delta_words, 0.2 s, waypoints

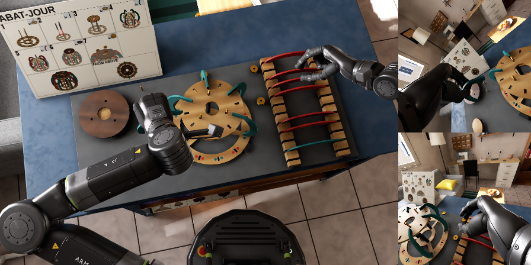R 270 927 425, -69 71 -10, -24 -10 97, 16, tips 15 32 125, 24 63 126, 7 62 125, -10 41 66, -21 39 60. L -108 871 283, -18 98 12, 27 17 -95, 0, tips 15 -37 124, 24 -51 126, 6 -53 125, -10 -42 56, -22 -42 51. Base. Camera 1165, -1 96 27, 100 1 0

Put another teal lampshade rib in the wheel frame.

R right 0 tipaway 0 open 1t500500500i500500500r500500499l500500500 L right 23 down 43 near 9 tipaway 4 ccw 14 tipright 10 open 1t502483494i497509496m500508496r500501501l501500500 B500500500
